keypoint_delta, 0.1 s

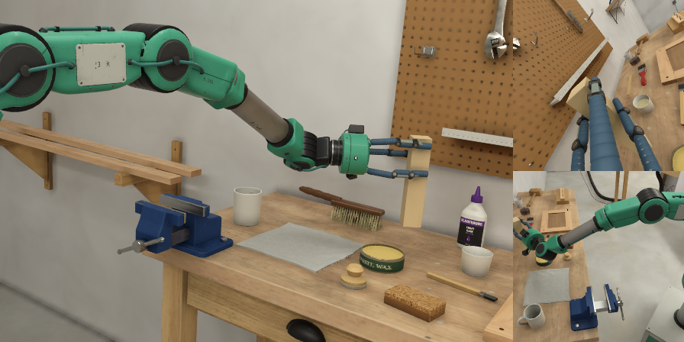R 423 301 1428, 100 0 -3, -3 0 -100, 62. Camera 562, 1 24 97, 100 -6 0

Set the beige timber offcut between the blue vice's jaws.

R474452489494501509506501528
